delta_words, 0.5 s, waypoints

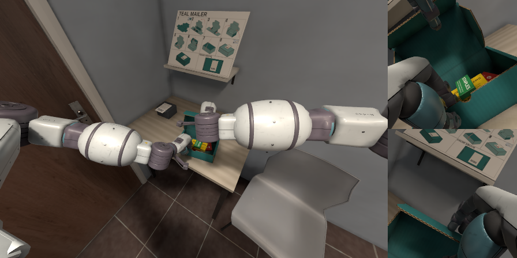R 57 422 510, 2 89 46, 25 -45 86, 51, tips 21 25 153, 30 92 155, 6 99 154. L -35 584 445, 13 94 30, -36 33 -87, 0, tips 21 -47 153, 32 -65 155, 5 -65 153. Base. Head 18 44. Camera 1426, 0 69 72, 100 0 0

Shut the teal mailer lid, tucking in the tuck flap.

R right 3 up 2 away 12 tipaway 1 close 3t500500501i500500500m500493501 L right 1 down 5 tipaway 0t503470487i497518493m501510494 B500500500
